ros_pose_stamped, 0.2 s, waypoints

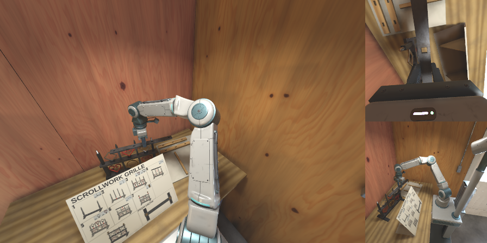R 573 -23 292, 0 2 -100, -97 23 1, 27. Base. Camera -2 99 790, 69 -48 -54, -57 -82 0
pose: {position: {x: 0.5731, y: -0.0233, z: 0.2925}, orientation: {x: -0.621, y: 0.784, z: 0.009, w: 0.005}}
gripper: {position: 0.0267}
base: {forward: 0.0000, left: 0.0000, turn_left: 0.000}

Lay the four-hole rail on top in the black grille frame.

pose: {position: {x: 0.5953, y: 0.0140, z: 0.3109}, orientation: {x: -0.618, y: 0.786, z: 0.009, w: 0.008}}
gripper: {position: 0.0002}
